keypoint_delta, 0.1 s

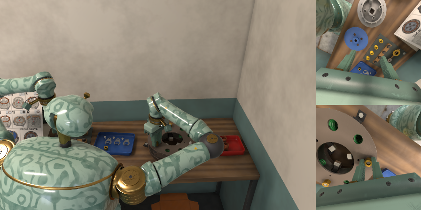R 8 878 1032, 0 100 0, -68 0 -73, 18. L -435 786 1026, 0 100 0, -41 0 91, 66. Base. Camera 991, 1 55 84, 100 -2 0

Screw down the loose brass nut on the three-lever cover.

R499498501516501500485501499 L500500500 B500500500
